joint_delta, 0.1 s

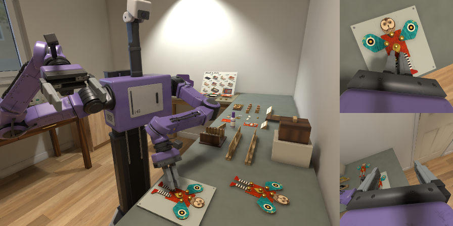R joints 143 106 83 135 61 89 -1, 430 -371 383, 87 11 -48, 13 -99 -1, 94. L joints 72 1 92 92 9 106 48, 475 -130 37, 49 -8 -87, -16 -99 0, 12. Torso joints 689. Base. Camera 897 -481 472, -74 60 -29, 64 77 -4

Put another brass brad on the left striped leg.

R500500499500500499500500 L494499499497496497500488 B500500500
